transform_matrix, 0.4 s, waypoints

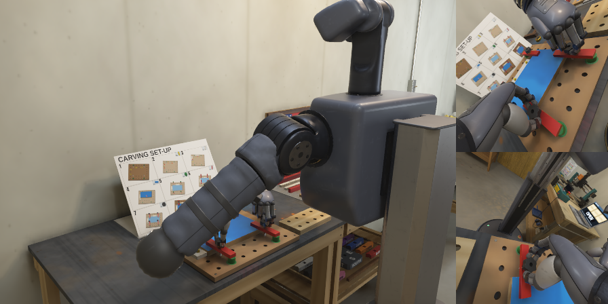R 414 -27 54, 0 0 -100, -95 32 0, 25, tips 14 25 124, 24 64 125, 6 65 125, -10 40 63, -21 39 57. L 389 172 54, 0 1 -100, -92 39 1, 25, tips 16 -28 124, 24 -67 125, 6 -68 125, -10 -40 63, -21 -40 56. Base. Camera -506 762 628, 79 -55 -26, -57 -82 0
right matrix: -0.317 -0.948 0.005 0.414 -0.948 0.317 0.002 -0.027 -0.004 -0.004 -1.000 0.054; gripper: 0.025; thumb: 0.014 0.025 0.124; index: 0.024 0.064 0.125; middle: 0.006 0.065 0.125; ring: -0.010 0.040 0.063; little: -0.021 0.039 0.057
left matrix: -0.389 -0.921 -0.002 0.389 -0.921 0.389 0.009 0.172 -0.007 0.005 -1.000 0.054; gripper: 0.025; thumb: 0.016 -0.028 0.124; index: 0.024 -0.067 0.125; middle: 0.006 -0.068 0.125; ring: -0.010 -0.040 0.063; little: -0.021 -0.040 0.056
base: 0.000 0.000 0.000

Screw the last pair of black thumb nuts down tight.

right matrix: -0.859 -0.512 0.000 0.413 -0.512 0.859 0.002 -0.027 -0.001 0.001 -1.000 0.054; gripper: 0.010; thumb: 0.018 0.043 0.119; index: 0.022 0.055 0.122; middle: 0.006 0.057 0.122; ring: -0.010 0.040 0.059; little: -0.021 0.039 0.054
left matrix: -0.903 -0.430 0.000 0.389 -0.430 0.903 0.001 0.172 0.000 0.001 -1.000 0.055; gripper: 0.010; thumb: 0.016 -0.046 0.118; index: 0.023 -0.057 0.122; middle: 0.006 -0.060 0.122; ring: -0.010 -0.040 0.058; little: -0.021 -0.041 0.053
base: 0.000 0.000 -0.001
